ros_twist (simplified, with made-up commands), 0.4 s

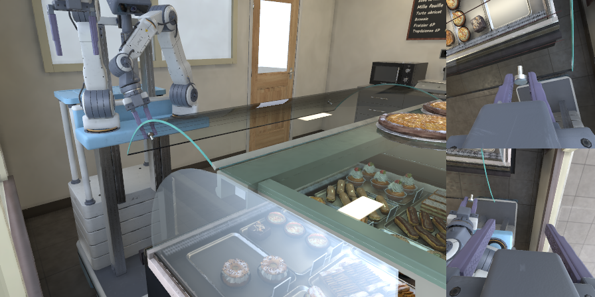R 557 -294 636, 0 0 -100, 0 -100 0, 80. L 524 -96 361, 32 19 -93, -18 -95 -25, 23. Camera 1464 -497 651, -75 57 -33, 61 79 0

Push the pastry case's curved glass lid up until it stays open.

right_twist: {linear: {x: 0.000, y: 0.000, z: 0.000}, angular: {x: 0.00, y: 0.00, z: 0.00}}
right_gripper: {position: 0.080}
left_twist: {linear: {x: 0.002, y: 0.001, z: 0.218}, angular: {x: -0.08, y: 0.10, z: -0.09}}
left_gripper: {position: 0.012}
